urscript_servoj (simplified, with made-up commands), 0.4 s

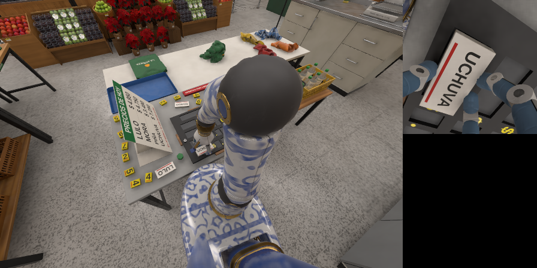R joints -57 5 -55 147 11 26 -17, 329 21 42, 9 2 -100, 98 17 9, 36, tips 0 -47 147, 14 9 150, -13 9 150. Torso joints 509. Base. Camera 7 130 670, 52 -17 -84, -30 -95 0
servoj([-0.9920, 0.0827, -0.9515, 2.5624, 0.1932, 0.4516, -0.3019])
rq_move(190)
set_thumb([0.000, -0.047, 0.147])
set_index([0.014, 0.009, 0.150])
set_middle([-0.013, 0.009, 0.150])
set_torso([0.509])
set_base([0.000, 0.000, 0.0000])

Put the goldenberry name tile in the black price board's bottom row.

servoj([-1.0173, 0.0421, -0.9703, 2.5556, 0.1124, 0.4774, -0.2251])
rq_move(216)
set_thumb([0.000, -0.037, 0.146])
set_index([0.012, 0.003, 0.149])
set_middle([-0.012, 0.004, 0.148])
